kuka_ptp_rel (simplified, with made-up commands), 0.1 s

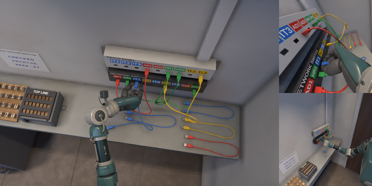R joints 28 23 -19 93 -31 -76 138, 690 -320 1060, 92 -8 -38, -11 -99 -4, 4, tips 14 34 124, 16 62 126, 6 43 71, -10 41 62, -21 40 54. Torso joints 790. Base. Camera 245 -401 2076, 38 5 -93, 15 -99 0

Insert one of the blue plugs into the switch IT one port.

PTP_REL {A1 -1.14, A2 0.49, A3 0.53, A4 2.12, A5 0.27, A6 -0.78, A7 -0.54}
GRIP(10.8)
SET_middle({middle_x 0.0, middle_y -0.7, middle_z 1.7})
SET_ring({ring_x 0.0, ring_y -1.1, ring_z 1.0})
